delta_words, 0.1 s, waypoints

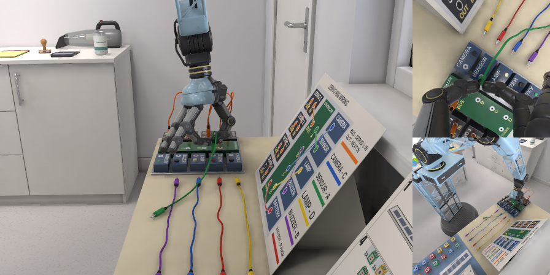R 6 404 1102, 14 97 -20, -87 2 -50, 3, tips 0 -15 159, 30 126 156, 0 11 161, -30 124 158. Base. Camera 463, -1 33 94, 100 2 0

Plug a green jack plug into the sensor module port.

R left 1 down 1 near 1 tipnear 1 tipleft 1 open 2t500499500i500500500m500501500r500501500 B500500500
